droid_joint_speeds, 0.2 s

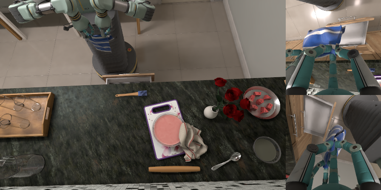R joints 115 19 -84 102 -99 110 65, 414 -4 1097, 0 14 -99, -97 26 4, 2, tips 0 -8 147, 7 6 145, -8 6 146. L joints 98 28 -61 108 -127 144 135, 414 96 1097, -1 -13 -99, -25 96 -13, 4, tips 0 6 146, 10 -8 146, -10 -7 147. Torso joints 304. Base. Camera 1170 273 1899, -36 1 -93, 13 99 -4

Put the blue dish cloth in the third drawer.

[0.00, 0.01, 0.00, 0.00, 0.00, 0.00, -0.01, 0.81, 0.000, 0.000, 0.000, 0.000, 0.000, 0.000, 0.000, 0.000, 0.000, 0.00, -0.01, -0.01, -0.01, 0.00, 0.00, 0.00, 0.80, 0.000, 0.000, 0.000, 0.000, 0.000, 0.000, 0.000, 0.000, 0.000, 0.000, -0.026, 0.285, -0.10]
